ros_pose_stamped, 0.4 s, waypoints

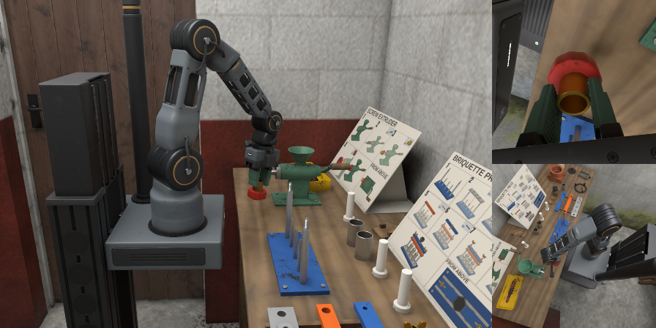R 287 174 910, -12 -10 -99, 81 56 -15, 31. Base. Camera 213 -995 1366, 3 95 -32, 100 -3 1
pose: {position: {x: 0.2869, y: 0.1743, z: 0.9099}, orientation: {x: -0.464, y: -0.883, z: 0.072, w: 0.028}}
gripper: {position: 0.0306}
base: {forward: 0.0000, left: 0.0000, turn_left: 0.000}

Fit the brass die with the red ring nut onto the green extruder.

pose: {position: {x: 0.2749, y: 0.1912, z: 0.9082}, orientation: {x: -0.202, y: -0.953, z: 0.223, w: 0.038}}
gripper: {position: 0.0001}
